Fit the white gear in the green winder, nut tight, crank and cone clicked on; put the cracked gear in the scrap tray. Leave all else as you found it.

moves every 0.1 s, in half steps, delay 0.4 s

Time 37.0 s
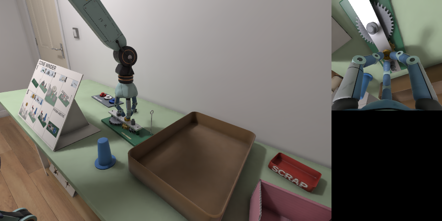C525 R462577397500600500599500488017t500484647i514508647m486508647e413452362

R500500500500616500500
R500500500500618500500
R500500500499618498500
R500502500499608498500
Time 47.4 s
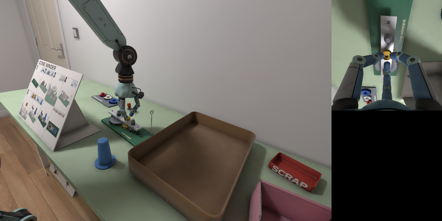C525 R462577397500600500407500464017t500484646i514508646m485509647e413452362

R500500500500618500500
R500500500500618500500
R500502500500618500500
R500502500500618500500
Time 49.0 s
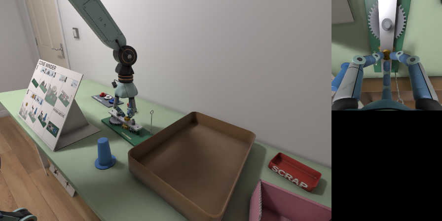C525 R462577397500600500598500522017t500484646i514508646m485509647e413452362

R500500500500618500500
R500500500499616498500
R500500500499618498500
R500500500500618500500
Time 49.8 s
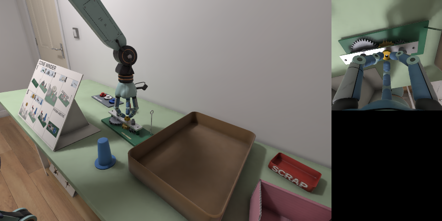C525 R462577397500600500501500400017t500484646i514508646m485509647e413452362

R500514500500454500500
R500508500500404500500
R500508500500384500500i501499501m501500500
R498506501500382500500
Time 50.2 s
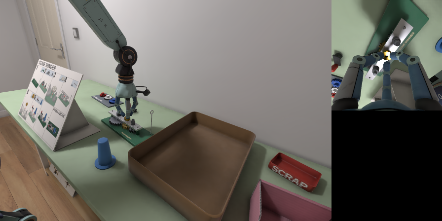C525 R462577397500600500433500426017t500484646i514508646m485509647e413452362

R498506501500382500500
R500508500500382500500t500499500i502499501
R500508500500378500500t500499501i502499502
R500508500499380503500m502501500
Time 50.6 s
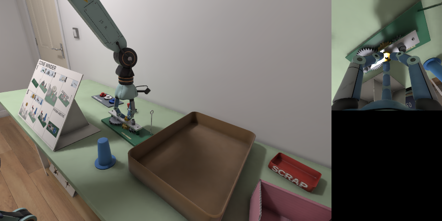C525 R462578397500600500484500401017t500484646i513509646m485508646e414453363

R500508500499380503500i503499502
R498508501501380502500
R497508499500380500500
R499508498498380501500m502501500
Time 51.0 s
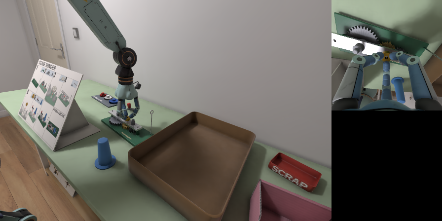C525 R462578397501600500567500425017t500483646i513508646m485508646e413453363

R500508500499380503500i504500502
R500510500499380503500m502501500
R499510498500380500500
R499510498500380500500t500501500
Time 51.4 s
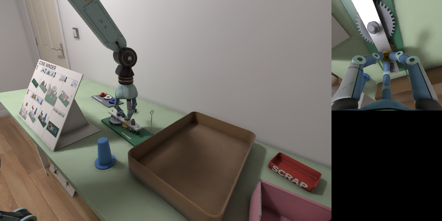C525 R462578397501600501600499506017t500483647i513508646m485508647e413453363

R499510498498382501500m501501500
R499510498498382501500t500501499
R500510500498380501500
R500510500498380501500i504501502
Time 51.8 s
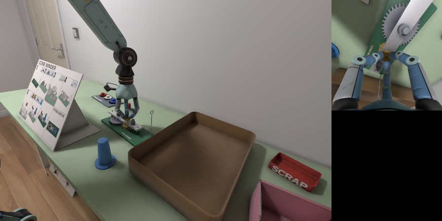C525 R462578397500600501557499582016t500483647i514507646m486508647e414453363

R499510498500380500500m500501500
R499510498500382500500m499500500
R500510500500380500500
R500510500500380500500
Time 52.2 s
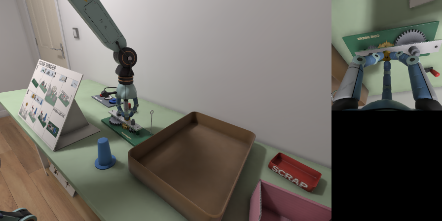C525 R462578397500600501484499599016t500484647i514508647m487509647e414453363

R502510499499380498500
R500508500499388498500t500500501
R500498500500430500500m500499500
R500490500500474500500
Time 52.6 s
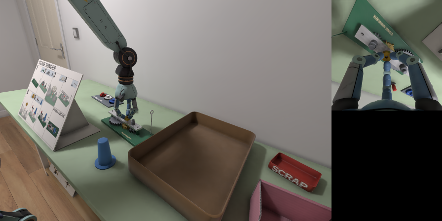C525 R462578397499600500408499538016t500484646i514508646m486509647e414453363

R500490500i501500500
R500494500i498500499
Ri497500498
hold
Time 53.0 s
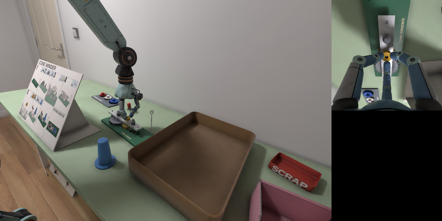C525 R462578397500600500406500466018t500484647i516509648m486509647e413452363

R500500500500508500500
R500500500500548500500
R500500500500590500500
R500500500500610500500
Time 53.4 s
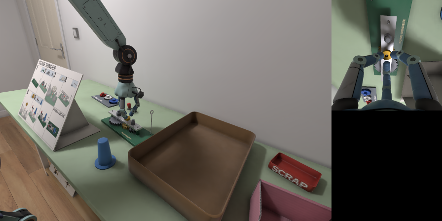C525 R462576397500600500407500464018t500484647i516509647m486508647e413452362

R500502500500614500500
R500502500500614500500
R500500500500614500500
R500500500500614500500
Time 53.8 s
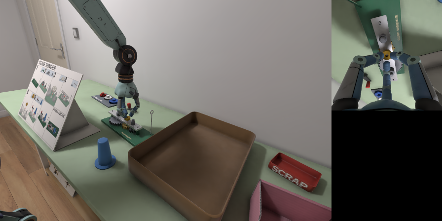C525 R462576397500600500401500489017t500484647i514509646m486508647e413452362

R500500500500616500500
R500500500500614500500
R500500500500614500500
R500500500500614500500
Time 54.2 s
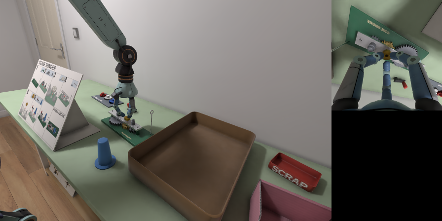C525 R462576397500600500427500568017t500484647i514509646m486508647e413452362

R500500500500614500500
R500500500500614500500
R500500500500614500500
R500500500500616500500
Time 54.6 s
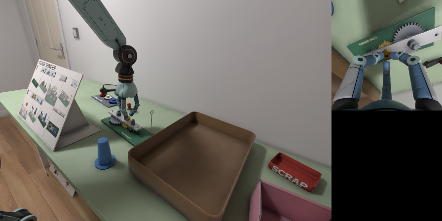C525 R462576397500600500518500598017t500484647i514509646m486508647e413452362

R500500500500614500500
R500500500500614500500
R500500500499616498500
R500500500499614498500
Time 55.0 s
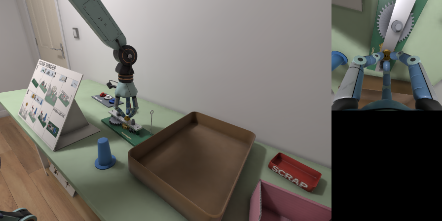C525 R462576397500600500587500550017t500484647i514509646m486508647e413452362

R500500500500614500500
R500500500502616499500
R500502500500612500500
R500500500500614500500
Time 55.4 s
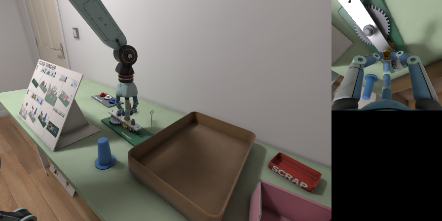C525 R462576397500600500597500476017t500484647i514509646m486508647e413452362

R500500500499614498500
R500500500499614498500
R500502500500606500500
R500510500500566500500
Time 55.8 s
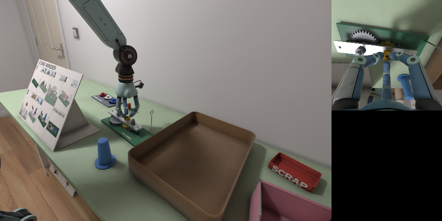C525 R462576397500600500533500406017t500484647i514509646m486508647e413452362

R500518500500516500500
R500514500500456500500
R499508498500408500500
R500508500500386500500i500499501
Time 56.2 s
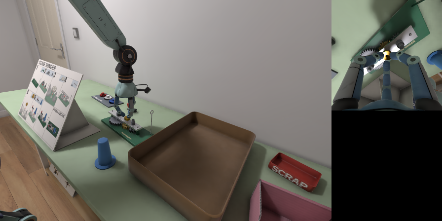C525 R462577397500600500452500412017t500484647i514509646m486508647e413452362

R500508500498384501500m500501501
R500508500498384501500t500499499m500502501
R500508500501384502500i501499501m501502501
R500508500501384502500
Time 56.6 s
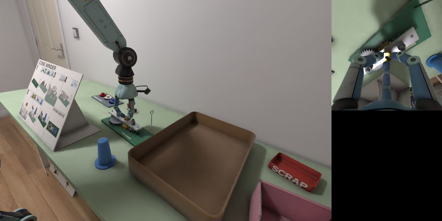C525 R462578397500600500475500403017t500484647i514509646m485507646e413453363

R500508500500384500500
R500510500500382500500i502499501m501503501
R500510500501382502500t500501500
R500510500499384503500
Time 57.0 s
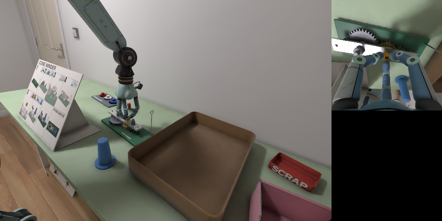C525 R462578397500600500558500419017t500483646i513509646m485507646e413453363

R500510500498382501500t500501501m501504501
R500510500500384500500m501505501
R499510498501384502500
R499510498499384503500t500501500
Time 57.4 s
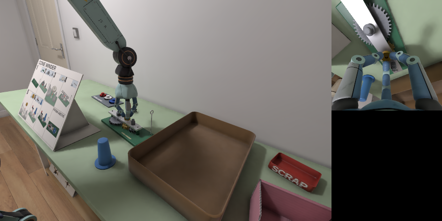C525 R462578397500600500600500492017t500483646i514508646m485507646e413453363

R500510500498382501500
R500510500498382501500i502500502
R500510500498382501500m500501500
R500510500500384500500
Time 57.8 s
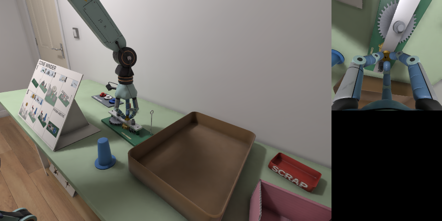C525 R462578397500600501570499571017t500483647i514508646m486509647e413452363

R499510498500384500500m500500499
R501510497498382501500m500499500
R502510499498384501500i503500502
R500510500500382500500m500498500
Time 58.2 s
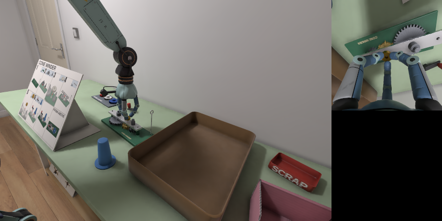C525 R462578397500600500490500599017t500484647i514508646m486510647e413453363

R500510500500382500500t500500499
R500510500500384500500i504500501m500498499
R500508500500392500500
R502498499500432500500i505500502m501498499
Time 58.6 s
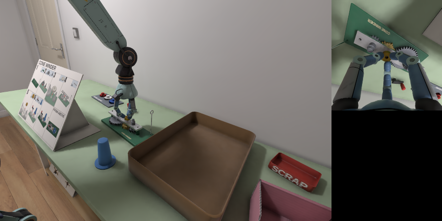C525 R462578397500600500417500556017t500484647i513509647m486510647e414453363

R500488500500476500500t500501500
R500490500i501500501
R500496500i498500499
Rt500499500
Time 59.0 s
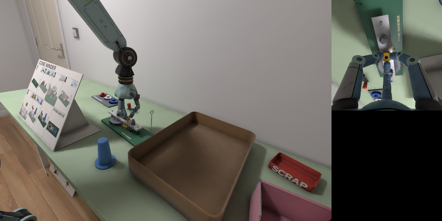C525 R462578397500600500403500474017t500483646i513508646m485509647e413453363

Ri497500499
Rt500493500i504503499m494503500
R500502500t500491500i507504499m492505500
R500504500i507504500
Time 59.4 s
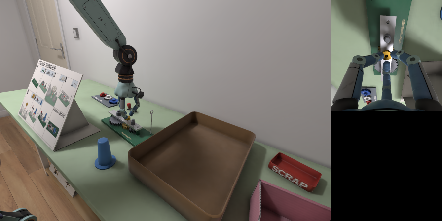C525 R462576397500600500407500465017t500484646i516508647m486508646e413452362

R500508500
R500512500
R500516500
R500516500
R500510500
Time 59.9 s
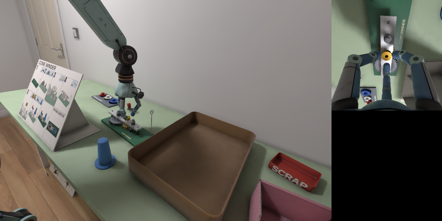C525 R462577397500600500407500465031t500476646i520512646m480512646e413452362

hold
hold
Rt500505501i495497500m504497501
Rt500509501m508495501
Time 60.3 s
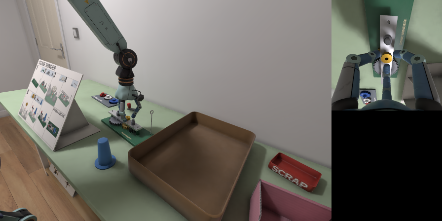C525 R462580397500600500407500465035t500475646i522513647m478513646e414454363

Rt500504500i495497500m504498500
Rt500505500i495497500m505497500
Rt500504498i495497498m505497497
Rt500509496i490494494m511494494
Rt500510495i488494493m513493493
